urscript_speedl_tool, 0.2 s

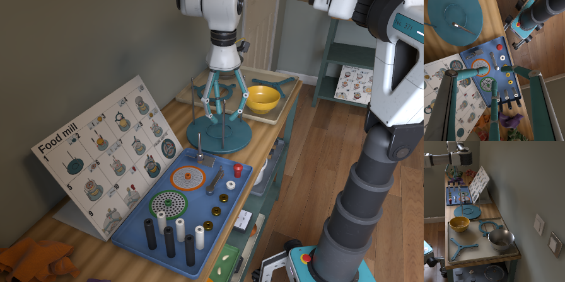R 30 466 722, 1 100 0, 27 0 -96, 36, tips 0 -24 200, 21 12 200, -21 12 200. Base. Camera 717, 0 61 79, 100 -1 0

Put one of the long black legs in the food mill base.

speedl(in_tool([-0.199, 0.136, -0.009, 0.03, 0.02, -0.34]), a=5)
rq_move(203)
set_thumb([0.000, 0.000, 0.000])
set_index([0.000, 0.000, 0.000])
set_middle([0.000, 0.000, 0.000])
set_base([0.000, 0.000, 0.00])
